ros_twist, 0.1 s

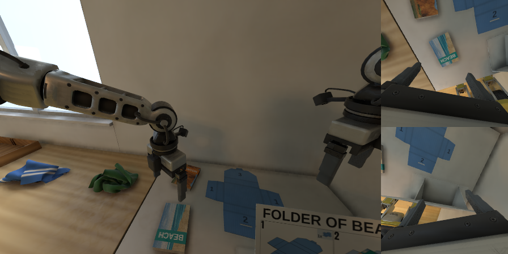R 415 -254 332, 6 -10 -99, 53 -84 12, 98. L 402 141 219, 0 0 -100, -55 -84 0, 110. Base. Camera 130 18 532, 89 18 -41, 20 -98 0

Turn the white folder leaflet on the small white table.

right_twist: {linear: {x: -0.031, y: -0.016, z: -0.015}, angular: {x: -0.03, y: -0.02, z: -1.15}}
right_gripper: {position: 0.098}
left_twist: {linear: {x: 0.015, y: -0.007, z: -0.095}, angular: {x: 0.00, y: 0.02, z: 1.15}}
left_gripper: {position: 0.110}
cmd_vel: {linear: {x: 0.000, y: 0.000}, angular: {z: 0.00}}
